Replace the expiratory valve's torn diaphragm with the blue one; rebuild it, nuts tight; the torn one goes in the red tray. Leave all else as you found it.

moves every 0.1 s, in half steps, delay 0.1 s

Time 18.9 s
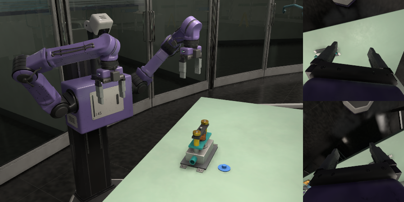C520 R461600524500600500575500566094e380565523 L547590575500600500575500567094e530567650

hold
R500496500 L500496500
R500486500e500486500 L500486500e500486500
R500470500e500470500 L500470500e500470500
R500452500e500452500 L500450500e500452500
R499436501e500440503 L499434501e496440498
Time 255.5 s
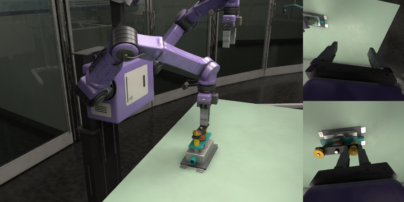C520 R554622511500600500546500589028e481536482 L590556575500600500548500588094e548533641

R500500497499664501500e498460579
R500500497499664501500
R500500497499664501500e499470586
R499500496499656501500
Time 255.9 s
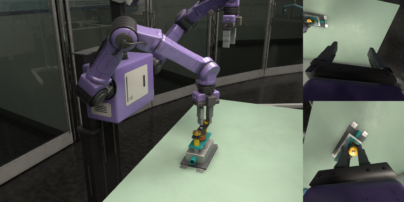C520 R554622511500600501597500526027e481529493 L590556576500600500548500588094e548533641

R499500496497618500500
R499500496497572500500
hold
R497500497499512501500
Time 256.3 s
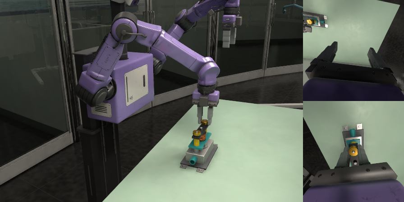C520 R554622511500600501591500459027e480526504 L590556576500600500548500588094e548533641

hold
hold
hold
R499500499500500500500
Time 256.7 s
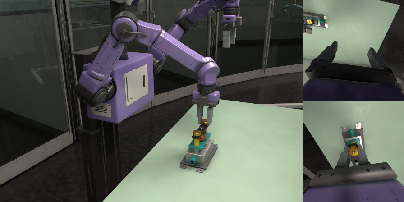C520 R554622511500600501589500454027e481526505 L590556576500600500548500588094e548533641

hold
hold
hold
R497500497499450501510
R497500497499402501500
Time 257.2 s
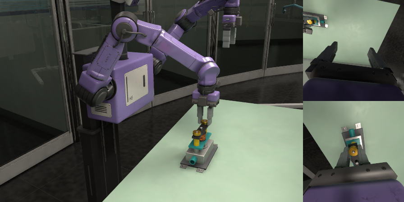C520 R554622511500600501588500453027e481526505 L590556576500600500548500588094e548533641

R499500499499362501500e501520425
R500500500500344500500
R500500500500338500500
R500500500501336499500e501538414
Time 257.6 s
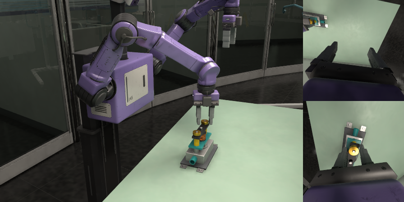C520 R554622510500600500600500506037e481528497 L590556575500600500548500588094e548533641

R500500500501336499500
R500500500500336500500e504548419
R500498500500336500500
R500498500500336500500
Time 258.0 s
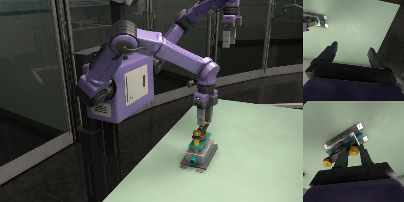C520 R554622511500600500554500584037e481535482 L590556575500600500548500588094e548533641

R501498499500336500500e506558434
R500500500500336500500
R500500500500336500500
R500500500500336500500e507562449
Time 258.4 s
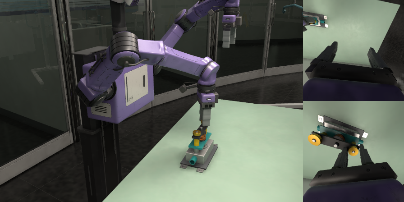C520 R554622511500600500484500599037e482542475 L590556575500600500548500588094e548533641

R500500500501336499500
R501500499501336499500
R500500497501338499500e508562462
R499500499499336499500
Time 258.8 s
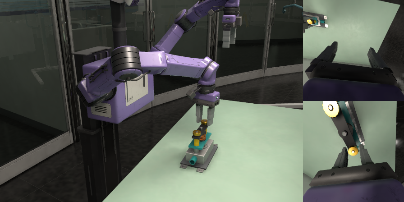C520 R554622511500600500416500554037e483550468 L590556575500600500548500588094e548533641

R500500500499336499500e509564469
R500500500499336499500
R500500500500336500500e511564476
R501500499500336500500
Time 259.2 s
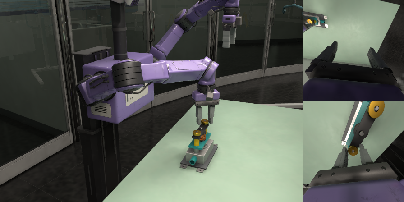C520 R554622510500600500404500474037e484559464 L590556575500600500548500588094e548533641

R500500500500336500500e513564485
R500500500500336500500
R500500500500336500500
R500500500500336500500e507558490
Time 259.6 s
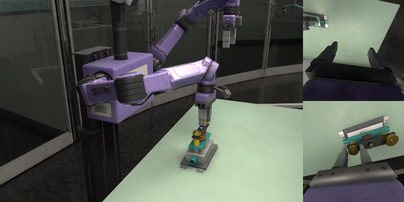C520 R554622510500600500455500411037e486568461 L590556575500600500548500588094e548533641

R500500500500336500500
R500500500500336500500e509564495
R500500500500336500500
R500500500500344500500
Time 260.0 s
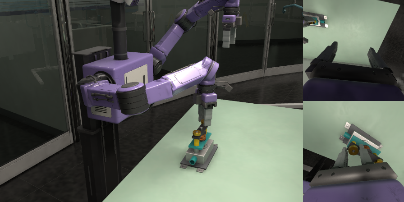C520 R554622510500600500536500407037e488577460 L590556575500600500548500588094e548533641

R500500500500382500500e507546502
R500500500500434500482
R499500499500508500500
R499500499500570500500
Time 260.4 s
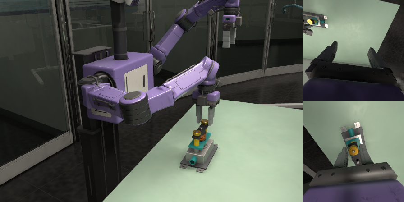C520 R554622510500600500586500450029e489584460 L590556575500600500548500588094e548533641

R500500500500614500500e492460497
R500500500500636500500
R500500500500644500500
R500500500500646500500e491450503
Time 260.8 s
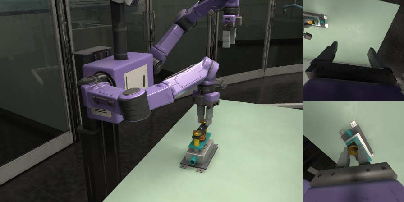C520 R554622510500600500559500419027e488580460 L590556575500600500548500588094e548533641

R499500499500646500500
R499500499500646500500
R499500499500646500500e490450507
R499500499500646500500
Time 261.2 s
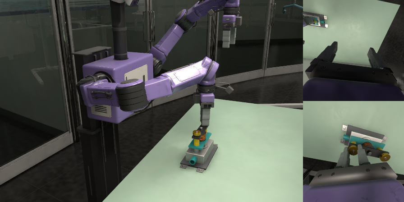C520 R554622510500600500489500401027e487572460 L590556575500600500548500588094e548533641

R499500499500646500500
R499500499500646500500e491448514
R499500499500646500500
R499500499500644500500
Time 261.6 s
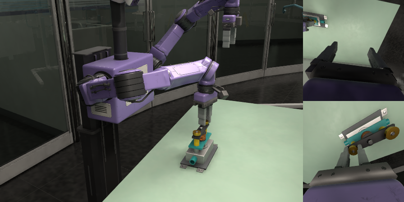C520 R554622511500600500425500434027e485564462 L590556575500600500548500588094e548533641

R499502499500644500500e491450520
R499502499500642500500
R499502499500628500500
R499502499500610500500e494462520
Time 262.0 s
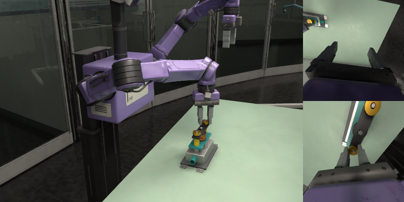C520 R554622511500600500401500511027e484554466 L590556576500600500548500588094e548533641

R499502499500596500500
R499502499500584500500
R499502499500560500500
R499502499500536500500
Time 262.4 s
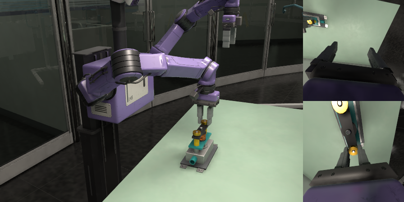C520 R554622511500600500415500553027e483551468 L590556575500600500548500588094e548533641

hold
hold
hold
hold
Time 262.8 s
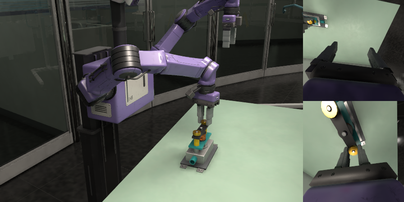C520 R554622511500600500425500566027e483549469 L590556576500600500548500588094e548533641

R499502499500528500500
R499502499501556501500e498484513
R499502499501582501500
R499502499501594501500
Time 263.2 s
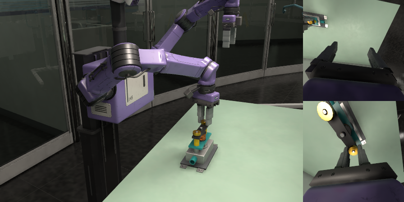C520 R554622511500600500436500576027e483547470 L590556575500600500548500588094e548533641

R499502499501600501500e496466528
R499502499501598501500
R499502499501576501500
hold
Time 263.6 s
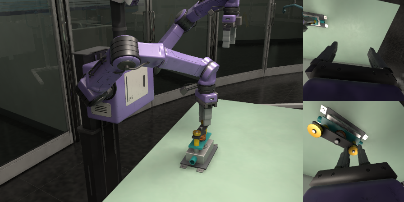C520 R554622510500600500478500598027e482543474 L590556576500600500548500588094e548533641

hold
hold
hold
hold
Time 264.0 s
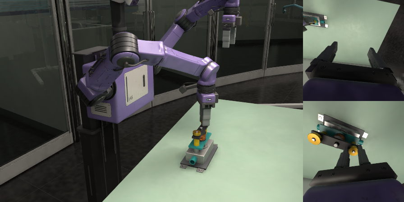C520 R554622510500600501492499600028e482541476 L590556575500600500548500588094e548533641

R499500499500504500518
R499494499
R499470499
R496438498500502500540e481484504
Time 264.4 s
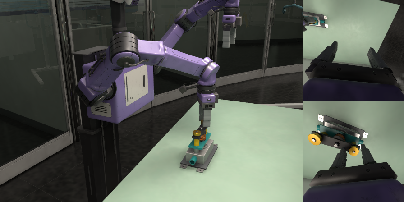C520 R554622510500600501493499600046e482541476 L590556575500600500548500588094e548533641

R490400495500500500540e467472506
R481376488499500501519e453466503
R460370475e434462494
R438384460
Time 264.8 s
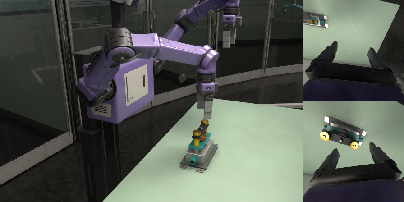C520 R552608509500600500494500600094e478537476 L590556575500600500548500588094e548533641

R413420445500500500500
R399454436
R408482443
R431494458
